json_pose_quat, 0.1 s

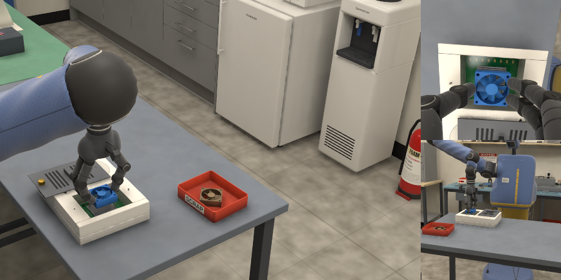R 624 -221 93, -1 -1 -100, -100 4 1, 51, tips 0 -37 176, 15 37 178, -15 37 178. Camera 14 -1387 1020, 55 66 -51, 79 -62 5
{"arm": {"position": [0.624, -0.221, 0.093], "rotation": [0.005, 0.694, -0.720, -0.001], "gripper": 0.051, "thumb": [0.000, -0.037, 0.176], "index": [0.015, 0.037, 0.178], "middle": [-0.015, 0.037, 0.178]}}

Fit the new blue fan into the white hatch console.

{"arm": {"position": [0.625, -0.220, 0.085], "rotation": [0.004, 0.694, -0.720, 0.000], "gripper": 0.036, "thumb": [0.000, -0.027, 0.174], "index": [0.015, 0.028, 0.177], "middle": [-0.015, 0.030, 0.177]}}
